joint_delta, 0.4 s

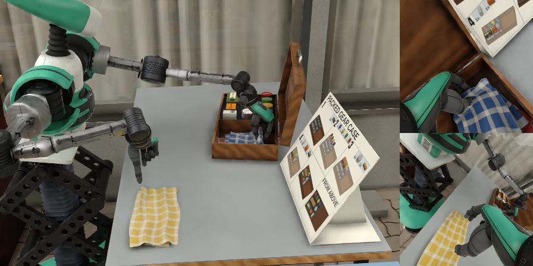R joints 99 104 -86 122 128 -83 -74, 312 -333 984, 1 0 -100, -1 100 0, 69, tips 15 5 125, 24 89 125, 6 89 125, -10 40 66, -21 39 59. L joints 81 3 -60 35 48 -65 19, 706 60 862, -16 3 -99, -97 16 16, 0, tips 15 -40 123, 23 -56 124, 7 -55 125, -10 -43 56, -22 -42 51. Torso joints 234. Base. Camera 458 -1510 1702, 2 89 -46, 100 -4 -3

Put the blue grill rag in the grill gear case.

R500500500500500500500501t500500500i500500500m500499500r500500500l500500499 L516472506440509505473499t501492497i500504499m499506497r500500500l501500500 B500500500
